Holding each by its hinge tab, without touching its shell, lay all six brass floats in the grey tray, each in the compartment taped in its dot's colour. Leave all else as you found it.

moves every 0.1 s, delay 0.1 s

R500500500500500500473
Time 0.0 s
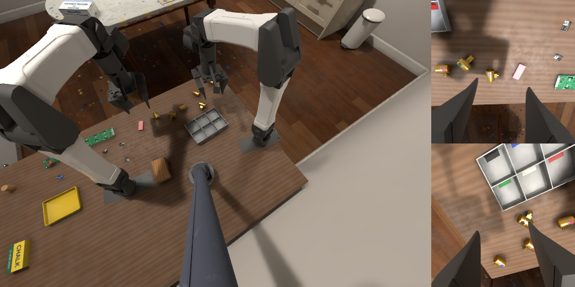C569 R498628355501600499407500463075 L427618329500600498407499463075

R500500504501502500500
R500500510502505501500
R499502519503511502500
R498503529505517502500
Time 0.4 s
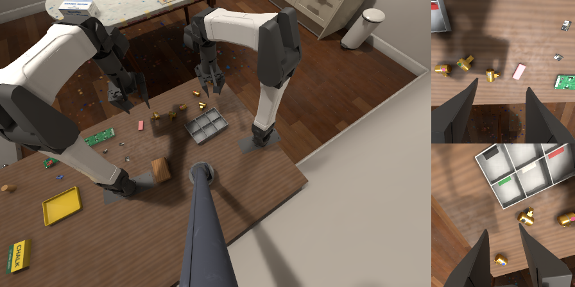C569 R498628358500600501405500469048 L427618329500600498407499463075

R498505540508523502500
R498507549511528502500
R498508555512531501500
R499509557512533500500
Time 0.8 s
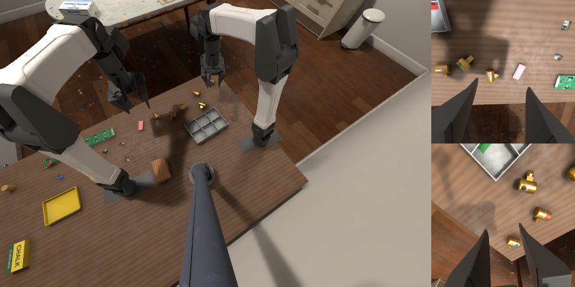C569 R497631376500599514400499504048 L427618329500600498407499463075

R500509558512534499500
R502509556512534498500
R502511548510529497500
R503516537507522497500
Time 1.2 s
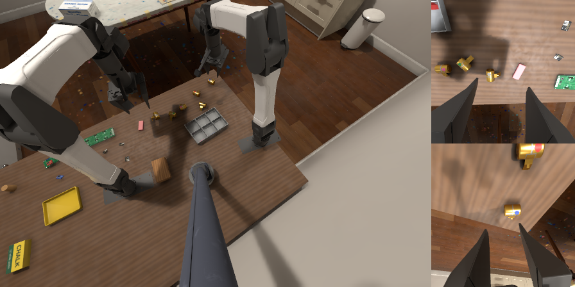C569 R496635397511595528412497547048 L427618329500600498407499463075

R503517522504513498500
R502515511
R501509504
R501506501
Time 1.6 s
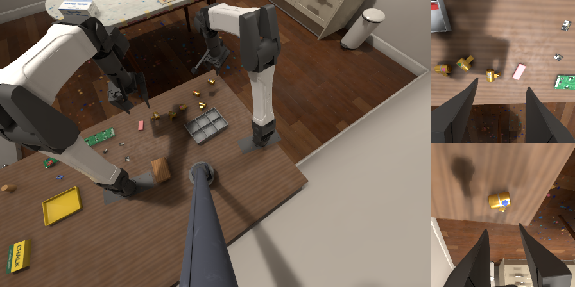C569 R497639403515594530417496556048 L427618329500600498407499463075

R501504500499501499500
hold
hold
R501502501
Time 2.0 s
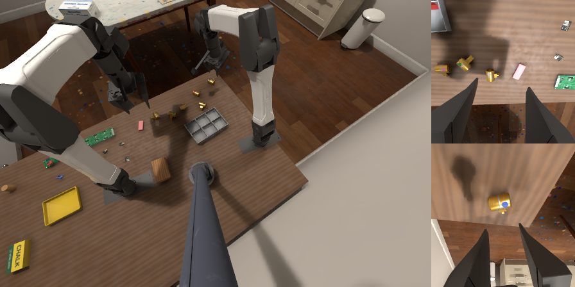C569 R497640403516594529417497556048 L427618329500600498407499463075

R501506502500500500500
R502512503500499500500
R501519501
R501523500
R501522500
